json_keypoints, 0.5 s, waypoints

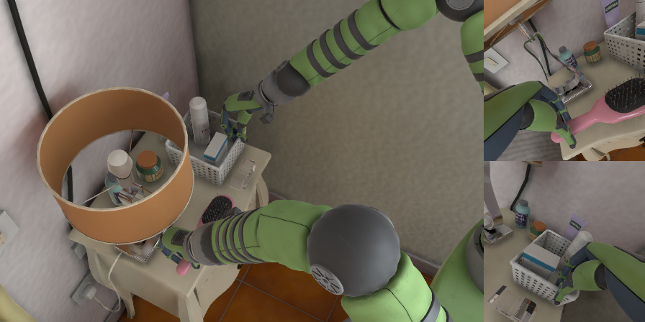R 705 -243 89, 0 10 -99, 100 5 1, 5, tips 15 29 146, 23 48 144, 6 49 143. L 661 87 65, -3 0 -100, -100 0 3, 24, tips 15 -22 147, 22 -61 144, 6 -61 144. Camera 344 423 1161, 25 -47 -84, -89 -46 -1
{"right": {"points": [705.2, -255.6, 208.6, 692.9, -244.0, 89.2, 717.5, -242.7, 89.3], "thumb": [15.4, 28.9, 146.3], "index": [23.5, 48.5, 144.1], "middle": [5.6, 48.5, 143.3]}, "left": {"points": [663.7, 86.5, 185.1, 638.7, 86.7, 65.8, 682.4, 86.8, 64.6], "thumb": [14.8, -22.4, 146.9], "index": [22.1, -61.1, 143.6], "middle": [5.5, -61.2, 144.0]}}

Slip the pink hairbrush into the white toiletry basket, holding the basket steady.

{"right": {"points": [704.8, -255.0, 207.9, 694.5, -243.4, 88.5, 714.5, -242.3, 88.6], "thumb": [15.4, 37.9, 146.3], "index": [21.9, 41.7, 141.3], "middle": [5.6, 47.5, 143.3]}, "left": {"points": [647.3, 61.0, 198.5, 638.2, 70.8, 78.4, 666.8, 68.1, 79.5], "thumb": [18.5, -58.9, 143.0], "index": [19.8, -40.0, 134.4], "middle": [5.2, -48.2, 138.5]}}
